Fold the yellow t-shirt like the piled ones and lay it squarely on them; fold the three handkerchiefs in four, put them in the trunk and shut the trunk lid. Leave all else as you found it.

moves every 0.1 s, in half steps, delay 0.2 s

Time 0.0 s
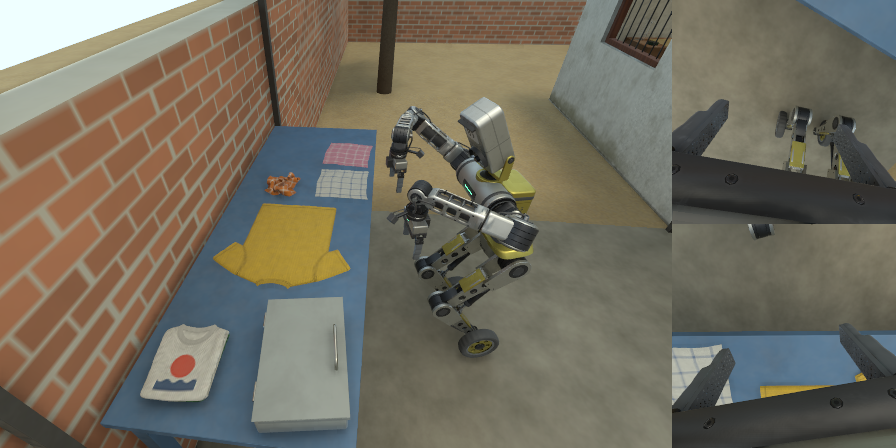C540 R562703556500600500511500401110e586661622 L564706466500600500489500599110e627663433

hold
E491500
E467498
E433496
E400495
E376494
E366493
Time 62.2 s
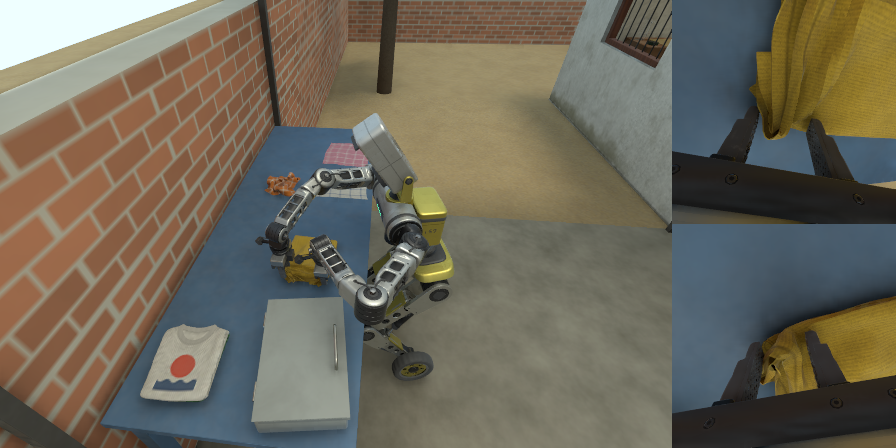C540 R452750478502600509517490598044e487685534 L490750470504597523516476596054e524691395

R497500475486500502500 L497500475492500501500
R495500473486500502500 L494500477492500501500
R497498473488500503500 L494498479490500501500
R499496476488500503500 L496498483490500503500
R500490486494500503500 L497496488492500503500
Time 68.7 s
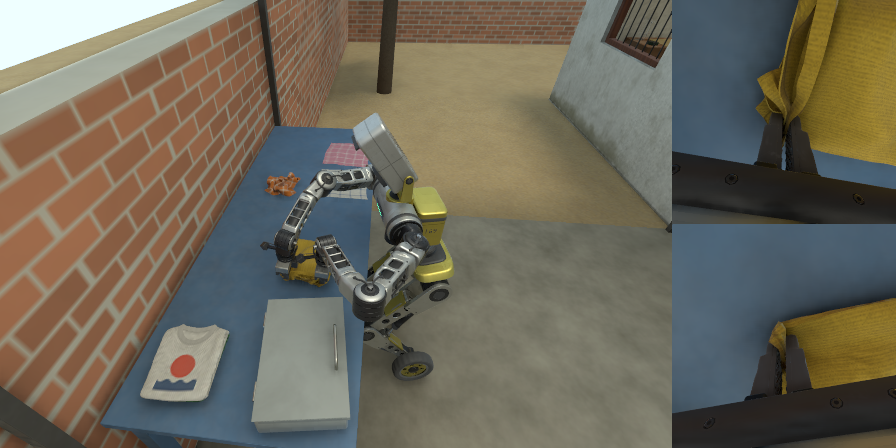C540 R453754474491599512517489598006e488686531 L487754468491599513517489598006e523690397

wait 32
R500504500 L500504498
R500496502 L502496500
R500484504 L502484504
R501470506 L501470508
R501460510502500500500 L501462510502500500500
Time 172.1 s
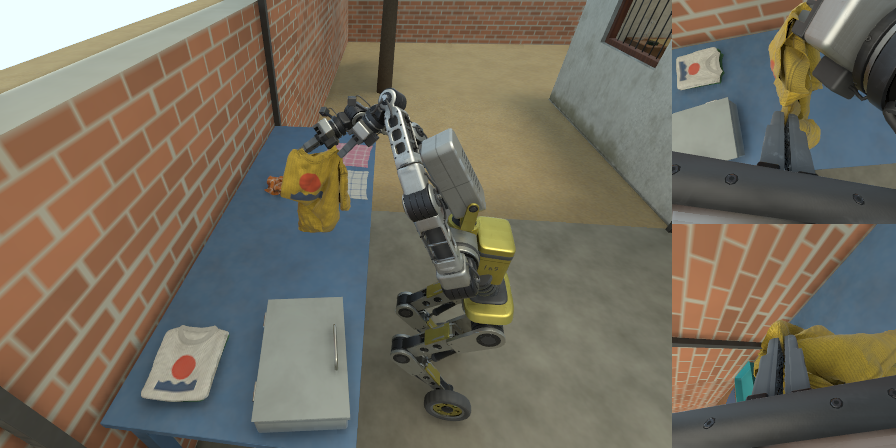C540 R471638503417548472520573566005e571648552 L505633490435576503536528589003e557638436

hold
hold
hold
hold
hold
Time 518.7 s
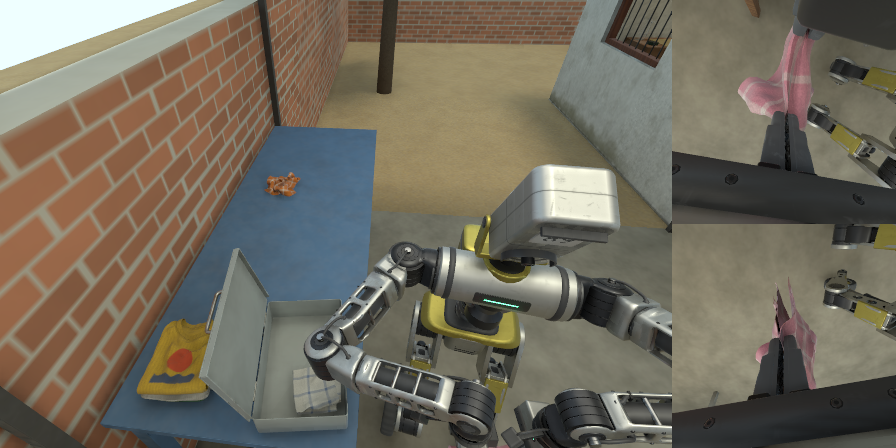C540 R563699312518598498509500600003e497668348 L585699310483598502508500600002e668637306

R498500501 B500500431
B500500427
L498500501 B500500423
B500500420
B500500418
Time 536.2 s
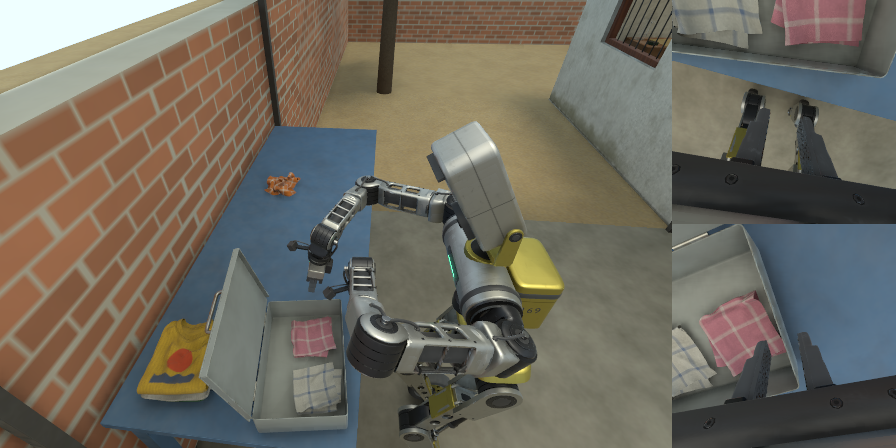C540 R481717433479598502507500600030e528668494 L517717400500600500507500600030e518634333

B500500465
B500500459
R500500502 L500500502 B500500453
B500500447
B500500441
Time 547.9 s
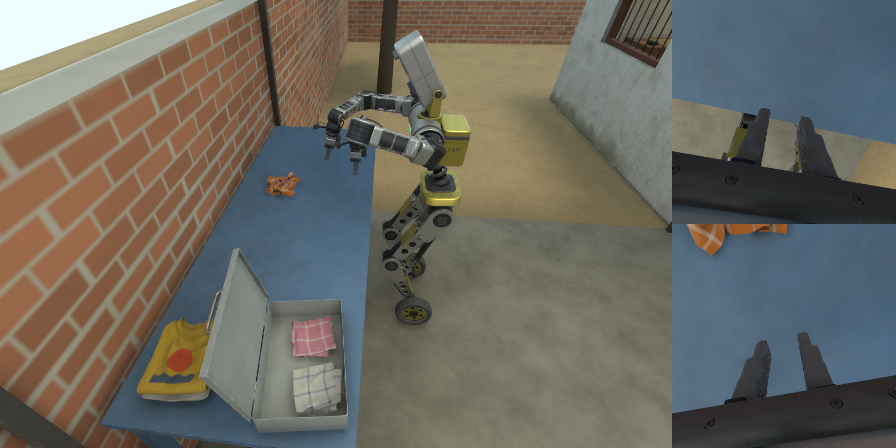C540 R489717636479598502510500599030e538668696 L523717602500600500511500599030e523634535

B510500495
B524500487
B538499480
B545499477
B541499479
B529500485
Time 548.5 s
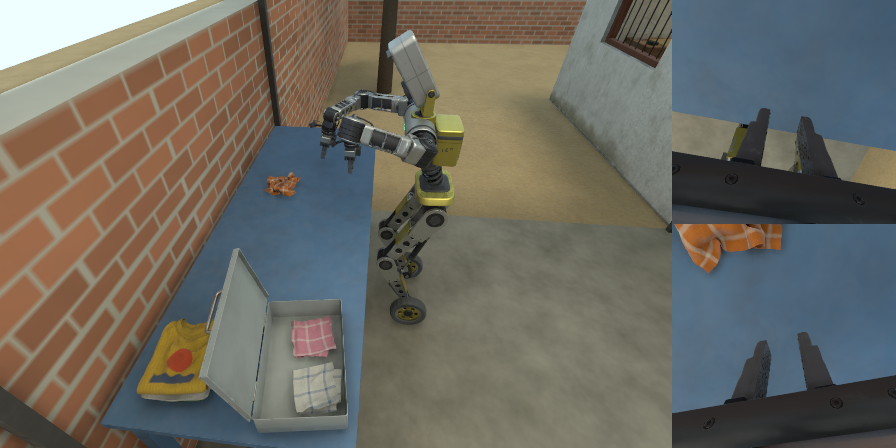C540 R482717641479598503514500599030e533668699 L515716606499600500514500599030e511634539

hold
hold
hold
hold
hold
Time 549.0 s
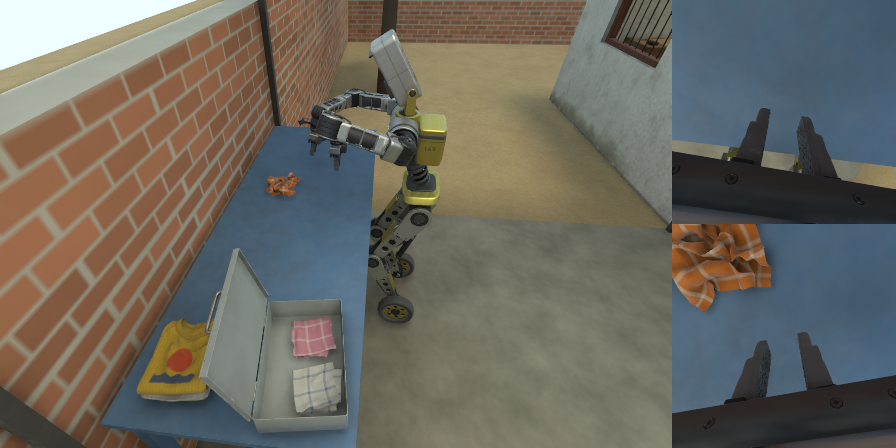C540 R471717648480598504518500598030e525668704 L502717612500600500519500598030e496634545

hold
R500500500500502500510 L500500498500502500510
R496502498498506500500 L493500493500506500500
R492502497498512498500 L486502483500512500500
R489504495496520498500 L478502474500522500500
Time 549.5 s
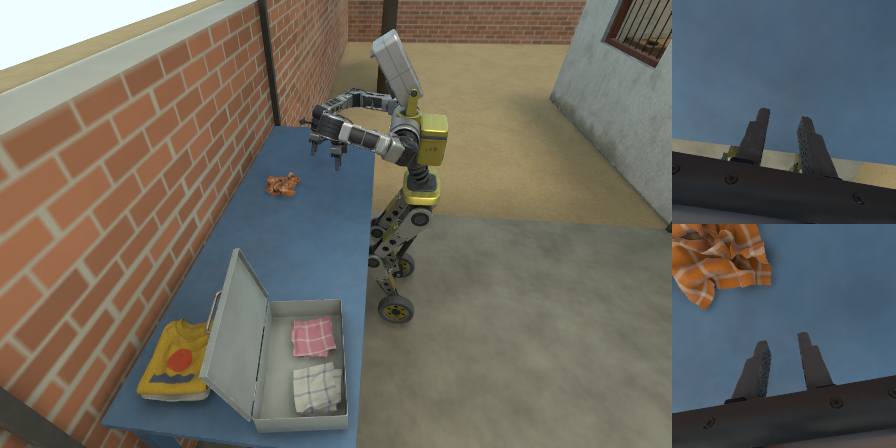C540 R471717648480598504519500598040e525668704 L503717612500600500519500598040e497634545

R485506493496528496500 L469502467500528500500
R481510492494534497500 L462504463500534500500
R479512490494538497500 L458506464500536500500
R479512492494538497500 L455508470500538500500
R481512494492538497500 L453510474498538500500
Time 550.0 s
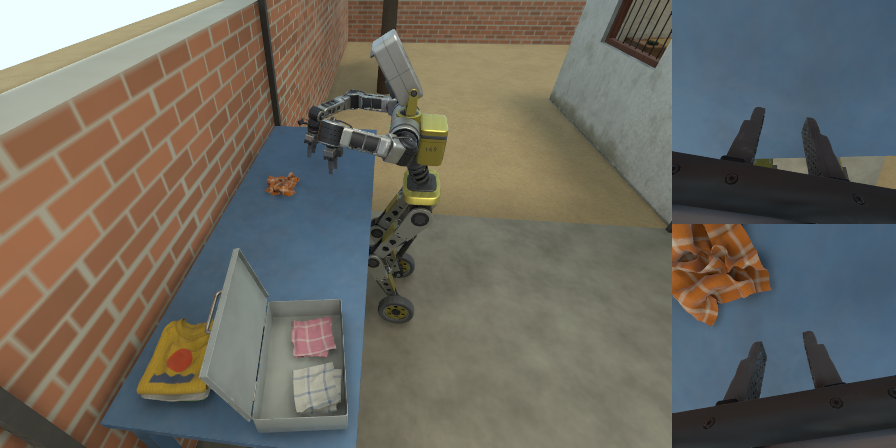C540 R468718647483598504539503592040e523669700 L496717604500600500540500592040e497637536

R482514496492538497500 L456512480498538500500
R482514496494538497500 L455510486500538500500e499510492
R482514496494538497500 L453512490500540500500
R482516498492538497500 L453512496500540500500
R480518500494536497500 L454514502500538500500
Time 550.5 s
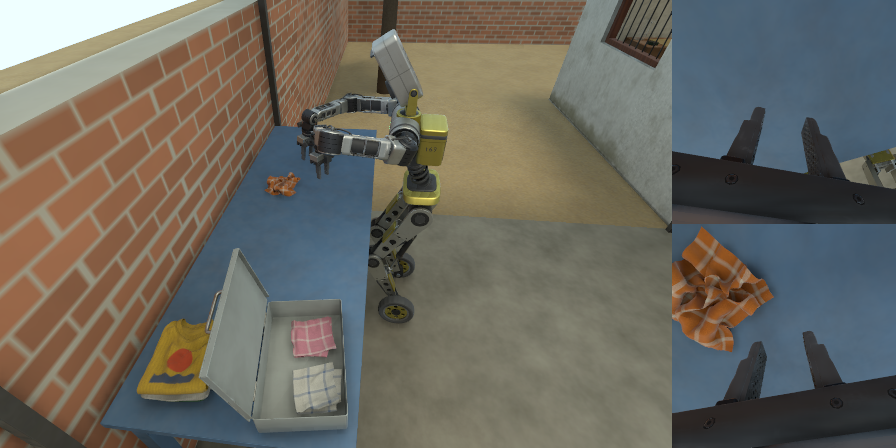C540 R463722645488599503569506572040e520672695 L484720598500600500569500572040e497642531

R482518500493536495500 L453516508502538502500
R482520502493538495500 L451520513504538502500
R482522502493538495500 L449522517504538502500
R482522502495538494500 L448526521504538502500
R484524499495538494500 L448530525504538502500e487528537
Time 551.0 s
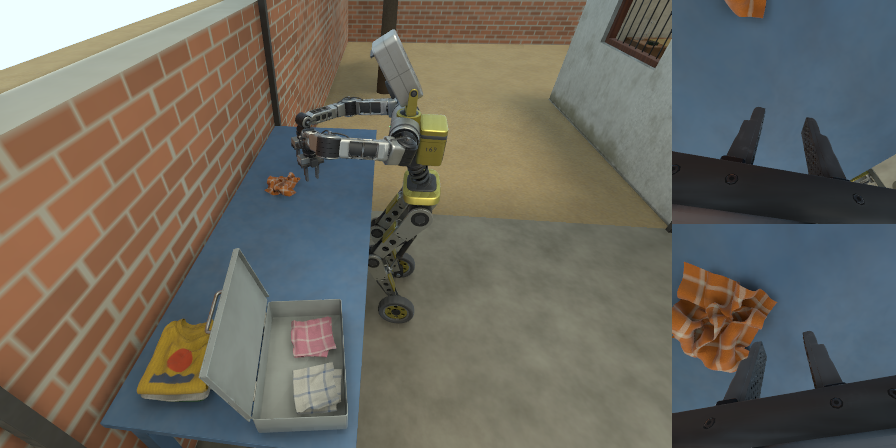C540 R458727645493600500590507543040e518675690 L471724599500600502590499543040e494648533

R484526499493538495500 L446532529504538502500e488528545
R484526501493536495500 L447532535504538502500
R484526501496534496500 L449532537504536502500
R486524499496530496500 L455530534502532502500
R490518501496524496500 L465524529502524502500
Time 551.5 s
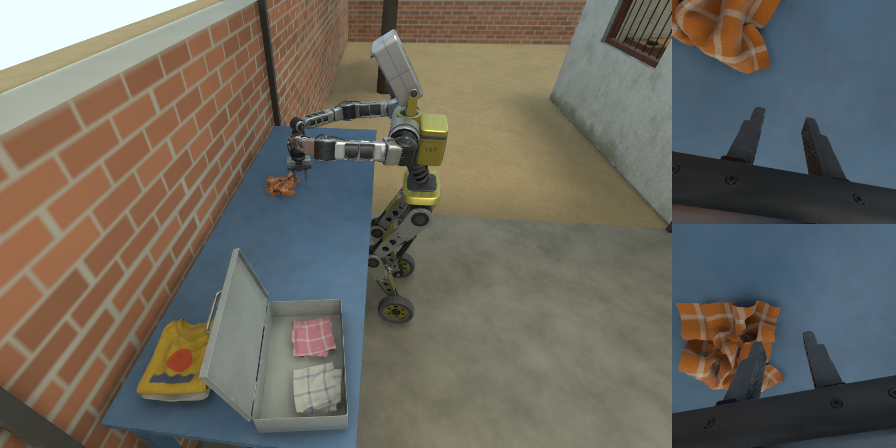C540 R453733645498600496600503508040e516678684 L456732606501600505600499509040e491656544

R492512501496518498500 L476518522502518502500
R496506500 L487510511
R498502500500502500500
R500500500 L498498500500500502500
L500500500
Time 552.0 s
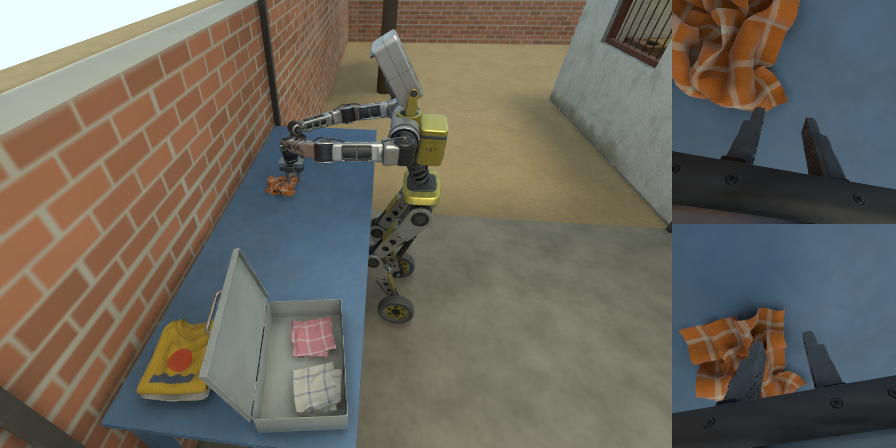C540 R450738645499600493599500488040e516680681 L448738613502600507599499489040e491664555

hold
hold
R498528502504500500500 L500526502496500500500
R496554502508500499500 L498554504492500501500
R496568502510500499500 L501568506492500501500
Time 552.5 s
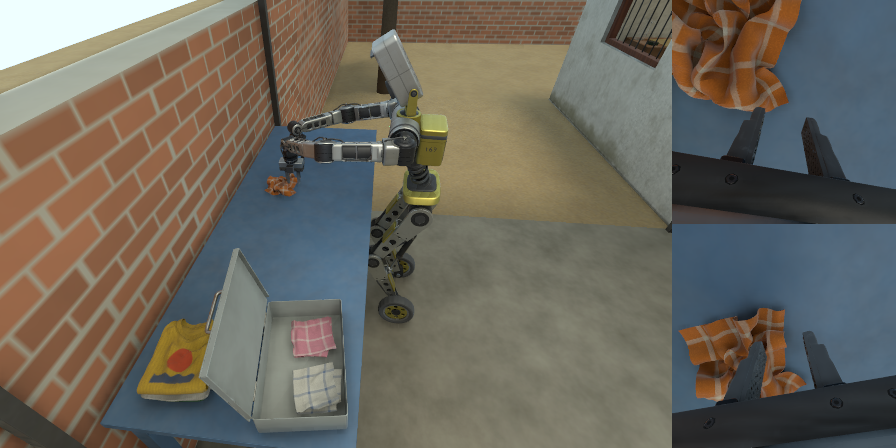C540 R450738645499600493599500489040e516680681 L448738613501600507599500489040e491664554

R496562504508500499500 L498562504492500501500e507532537
R500546502506500499500 L500546502
R500528500 L500528502
R500516500 L500516500
R500512500 L498512500
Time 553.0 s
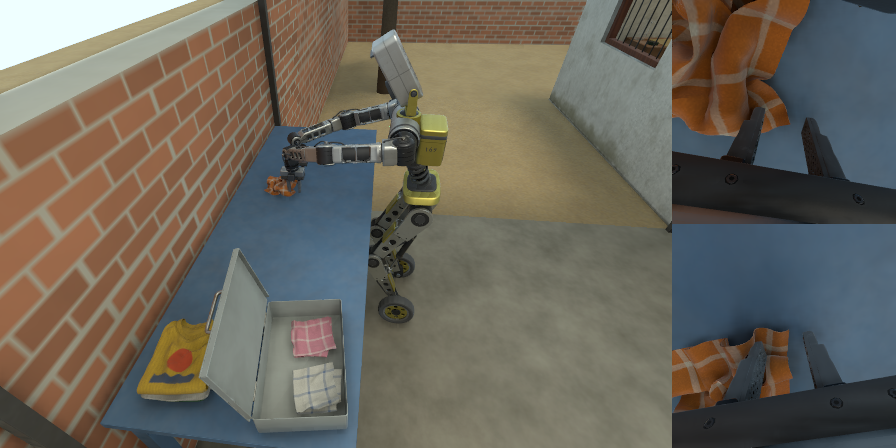C540 R450752646500600500599500489040e515685673 L448753614501600500599500489040e492672563

hold
R500502500
hold
hold
R500502500500500500460 L502502500500500500460
hold
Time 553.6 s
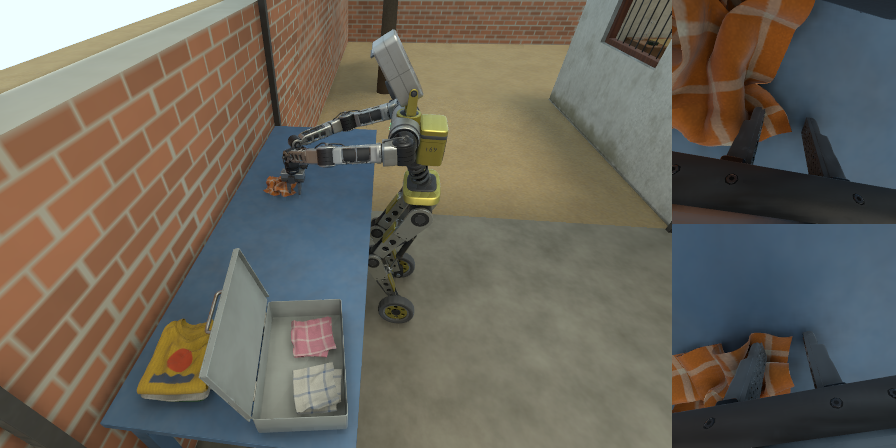C540 R450755646500600500599500488040e515686672 L448755614500600500599500489040e492674564

hold
hold
R500504500
hold
hold
hold
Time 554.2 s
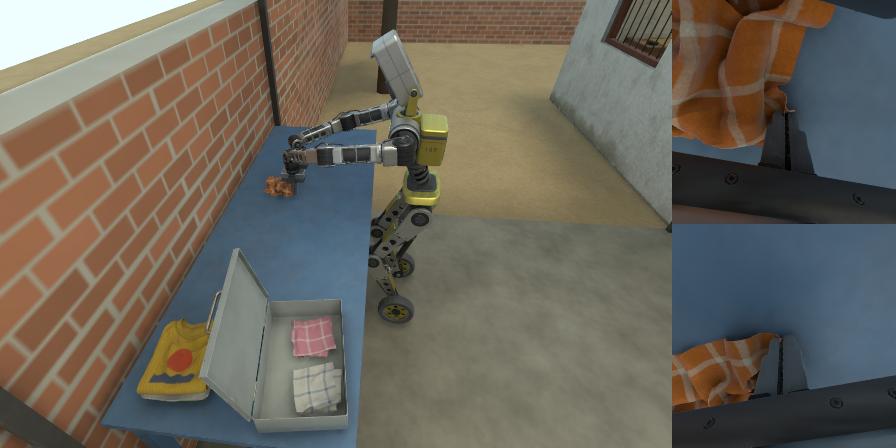C540 R450755646500600500599500488002e515686672 L448755614500600500599500489002e492674563

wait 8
R500492500 L500492500
R500480500 L500480500
R500462500 L498462500
R502450502500502500500 L500450498500502500500
R505442506500504500500 L499442494500504500500
R511438511498504498500 L499438490500504500500
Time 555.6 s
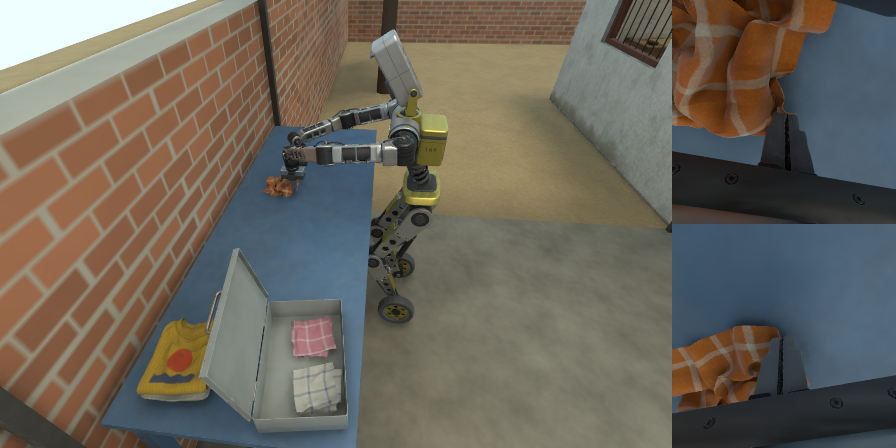C540 R450749646500600500599500488002e515684674 L448749614500600500599500489002e492671562

R517438514500504498500 L499436486500506498500e496456480
R520438518500506500500 L499438484500506498500
R518440518500506500500 L498438482498506500500
R516440519 L498438482500504500500
R513438515500504500500 L499436486
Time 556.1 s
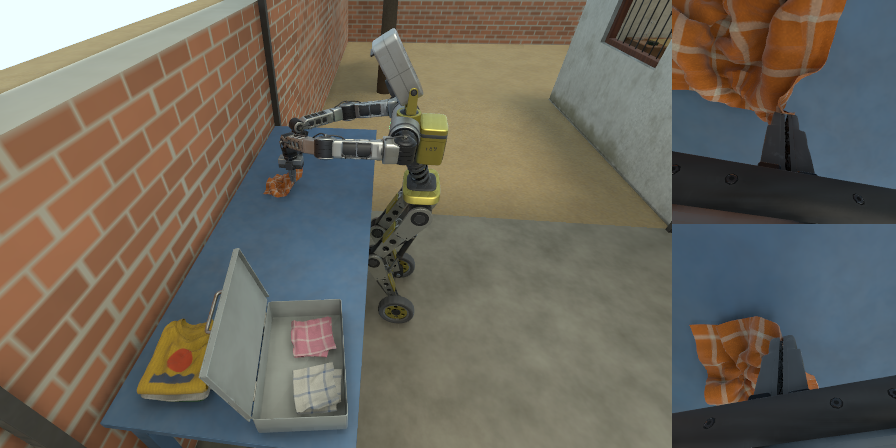C540 R454733650499600500599501484002e516677684 L448733610500600500599500484002e491661556

R511436515 L501438488500502500500
R509436515 L501438490
R509438513500500498500 L501436490e507462489
R509436511 L503436490
R507436511 L503436490
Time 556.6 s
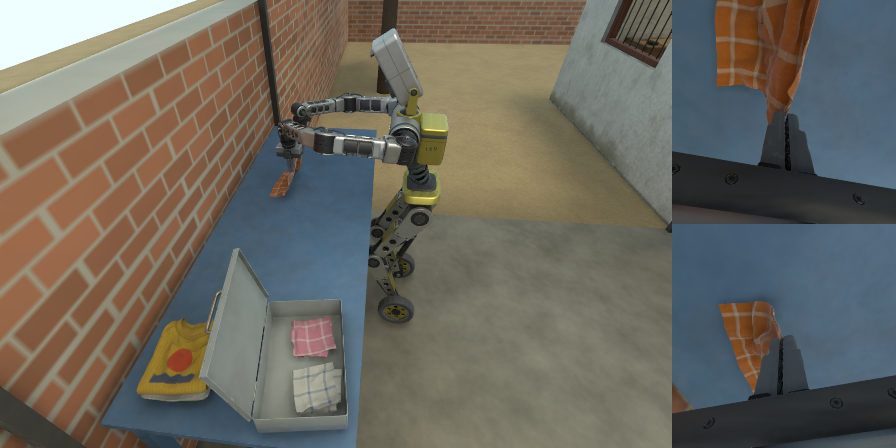C540 R457716654500600500598500482002e518670691 L448716607500600500598500482002e491652550

R505436514 L503436490
R505438514e503460508 L503438490e502486496
R505440512e505454508 L503442492e508470497
R505446510e504454504 L503448494
R503460506e504462500 L504458496
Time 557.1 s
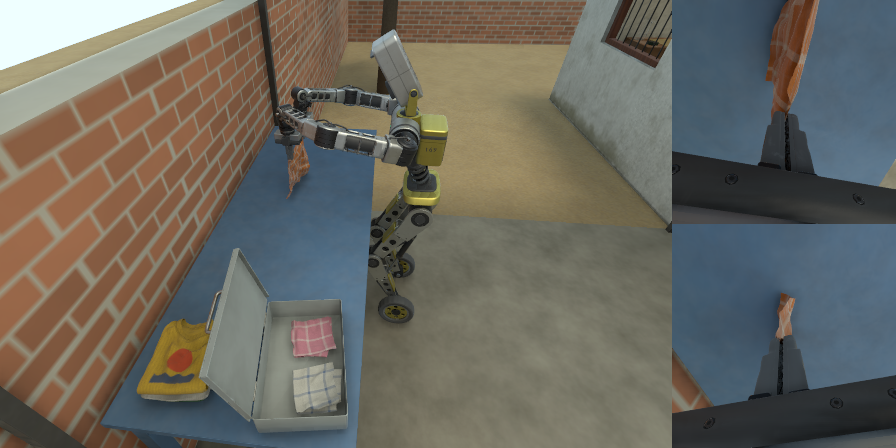C540 R459698657500600500598500482002e518661693 L449699604500600500598500482002e493645548

R501472506e504472500 L504474496
R500486504 L500486496
hold
R500502502
hold
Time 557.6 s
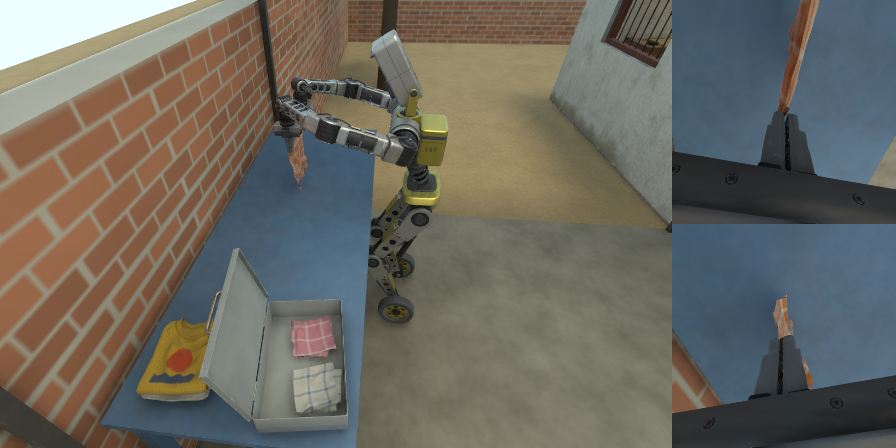C540 R459690658500600500598500482002e519653694 L449690604500600501598500482002e495639547

hold
hold
hold
hold
hold
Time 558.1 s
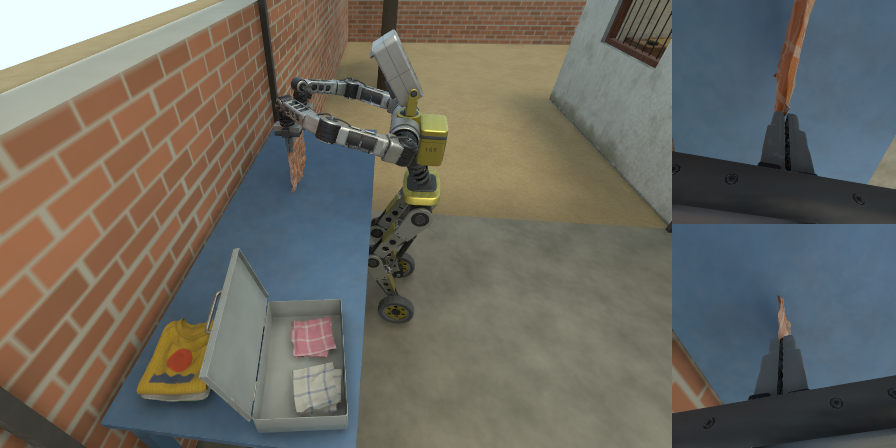C540 R459690658500600500598500482002e519653694 L449690604500600501598500482002e495639547

hold
hold
hold
hold
hold
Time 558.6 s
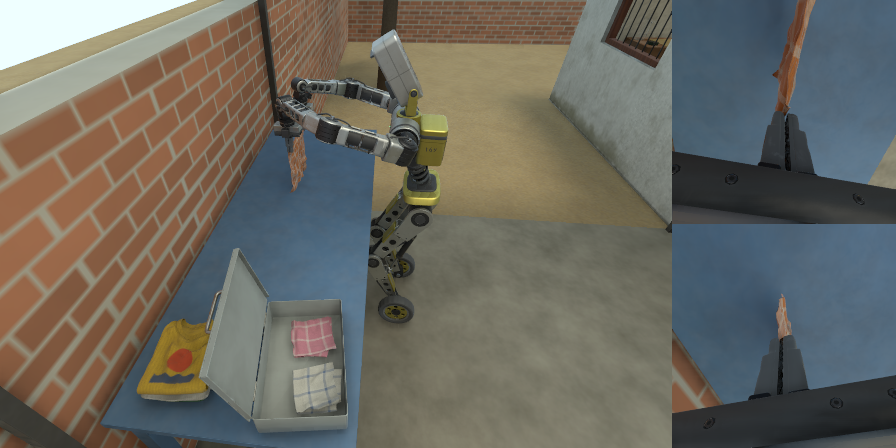C540 R459690658500600500598500482002e519653694 L449690603500600501598500482002e495639547

hold
hold
hold
hold
hold
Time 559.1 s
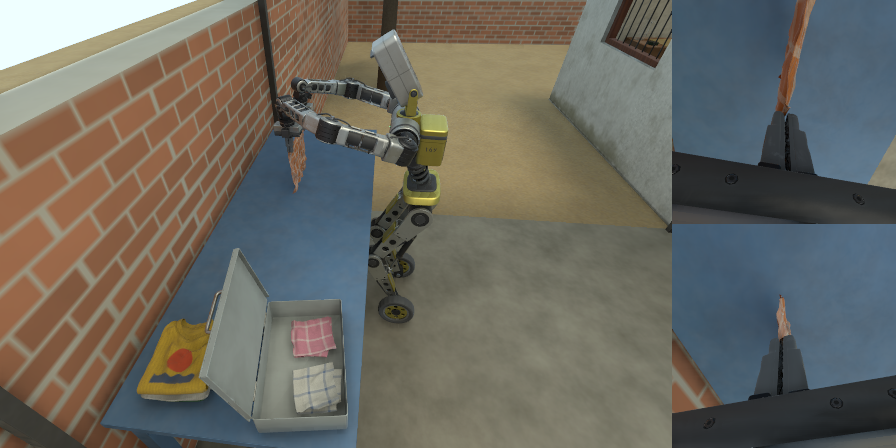C540 R459690658500600500598500482002e519653694 L449690603500600501598500482002e495639547

hold
hold
hold
hold
hold
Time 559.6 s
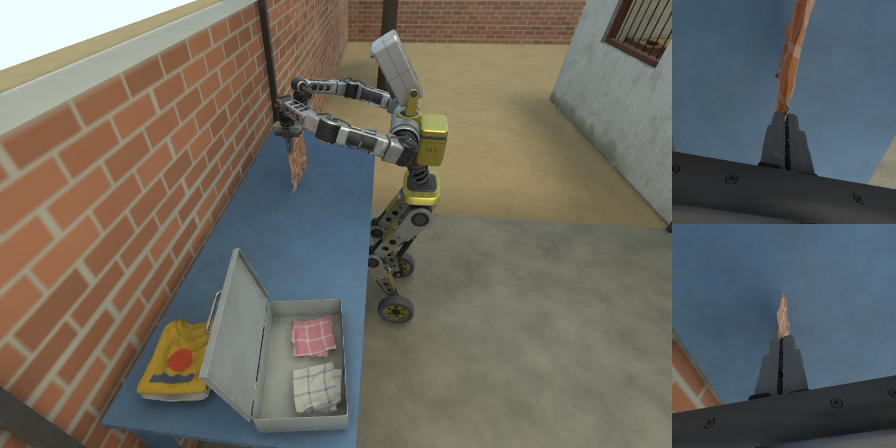C540 R459690658500600500598500482002e519653694 L449690604500600501598500482002e495639547

hold
hold
hold
hold
hold
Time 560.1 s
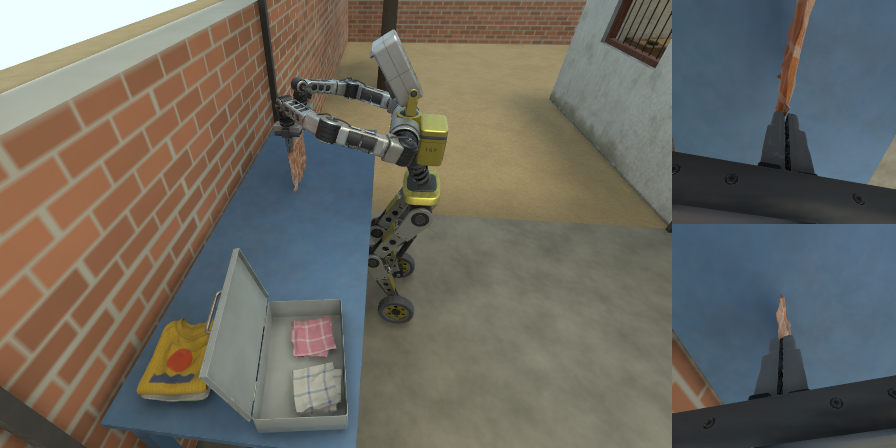C540 R459690658500600500598500482002e519653694 L449690604500600501598500482002e495639547

hold
hold
hold
hold
hold
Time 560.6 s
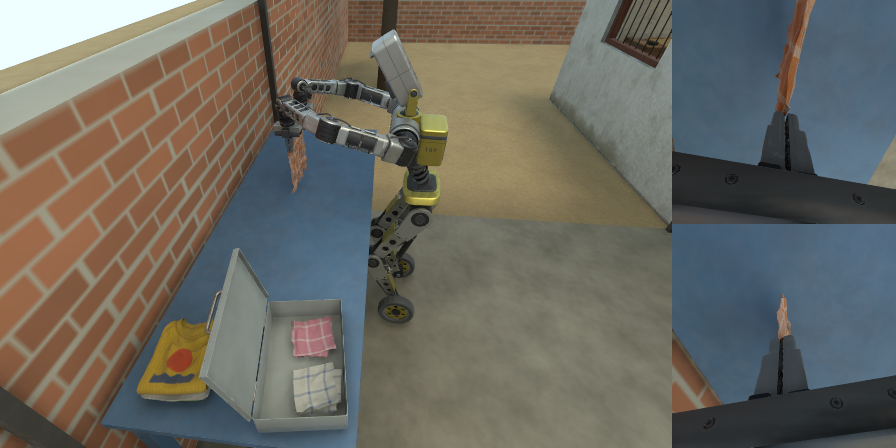C540 R459690658500600500598500482002e519653694 L449690604500600501598500482002e495639547

hold
hold
hold
hold
hold
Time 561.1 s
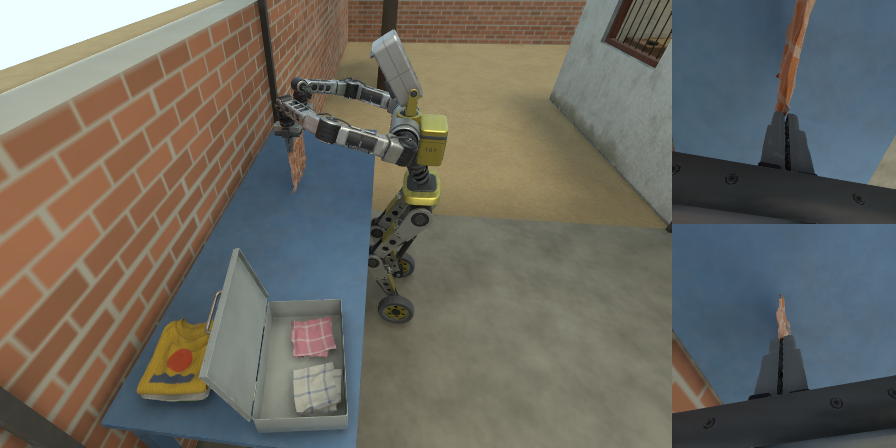C540 R459690658500600500598500482002e519653694 L449690604500600501598500482002e495639547

R493502513502500502500 L493502507498500502500
R486502523502500504500 L486502517498500504500
R479502534501500508500 L477502530501500508500
R472502543503500514500 L471502537501500512500
R466502547504500518500 L466502541502500518500
